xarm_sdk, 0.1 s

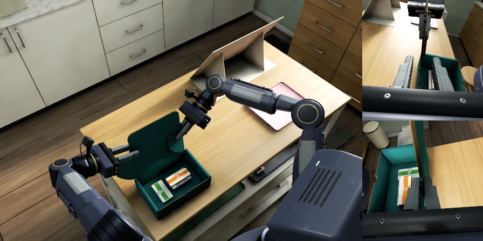R 525 -19 1031, -16 81 -57, 99 10 -14, 6. L 520 158 1079, 5 -96 -27, -99 -9 13, 28. Base. Camera -51 311 1928, 54 -32 -77, -52 -86 0
right.set_servo_cartesian([525.3, -19.4, 1030.5, -166.2, -54.3, 84.4])
right.set_gripper_position(45)
left.set_servo_cartesian([519.7, 158.3, 1078.8, 154.1, -72.3, -60.0])
left.set_gripper_position(220)
base.move(0.0, 0.0, 0.0)

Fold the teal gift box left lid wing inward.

right.set_servo_cartesian([525.7, -19.2, 1030.4, -166.7, -54.2, 84.6])
right.set_gripper_position(0)
left.set_servo_cartesian([525.3, 204.1, 1079.4, 161.9, -68.4, -67.9])
left.set_gripper_position(305)
